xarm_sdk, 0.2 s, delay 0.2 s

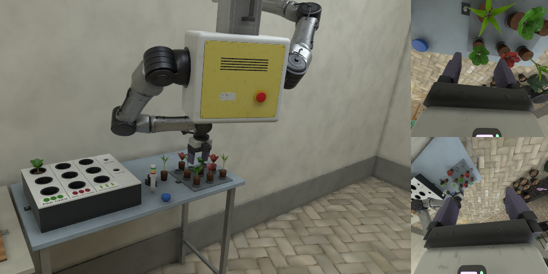R 545 -248 654, 0 0 -100, 0 -100 0, 94. L 263 21 140, 11 5 -99, 34 -94 0, 66. Base. Camera -1007 407 706, 90 -29 -33, -29 -96 7
right.set_servo_cartesian([544.8, -248.4, 654.0, 179.9, 0.0, 0.0])
right.set_gripper_position(850)
left.set_servo_cartesian([263.0, 20.6, 140.3, -179.7, -6.8, 20.1])
left.set_gripper_position(597)
base.move(0.0, 0.0, 0.0)

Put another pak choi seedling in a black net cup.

right.set_servo_cartesian([544.8, -248.1, 654.0, 180.0, -0.1, 0.0])
left.set_servo_cartesian([263.3, 19.9, 134.8, -179.9, -6.8, 20.1])
base.move(0.1, 0.0, 0.0)
